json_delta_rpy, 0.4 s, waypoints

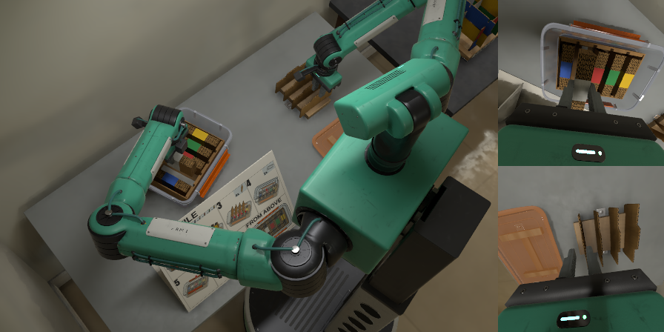R 374 -374 126, 0 1 -100, 97 -23 0, 20. L 574 83 157, -1 -1 -100, 14 -99 0, 26. Base. Camera -10 584 1749, 22 -35 -91, -80 -60 3

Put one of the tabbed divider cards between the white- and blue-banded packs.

{"right": {"position": {"x": 3.0, "y": -10.0, "z": -30.1}, "rotation": {"roll": 0.1, "pitch": 0.0, "yaw": 0.5}}, "left": {"position": {"x": 0.2, "y": -0.2, "z": -40.2}, "rotation": {"roll": 0.1, "pitch": 0.1, "yaw": 0.0}, "grip": 0.00}, "base": {"forward": 0.0, "left": 0.1, "turn_left": 0.0}}
